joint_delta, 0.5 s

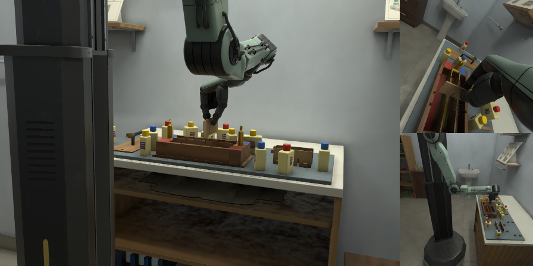R joints -64 14 84 43 -89 -77, 157 504 135, -9 7 -99, -81 58 11, 0, tips 20 48 148, 22 65 150, 8 54 76, -13 52 67. Torso joints 808. Base. Camera 113 -706 327, 1 98 -19, 100 0 3

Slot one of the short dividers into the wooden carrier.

R489507479504493476500t501512496i502489496m500500500r500500500 B500500500
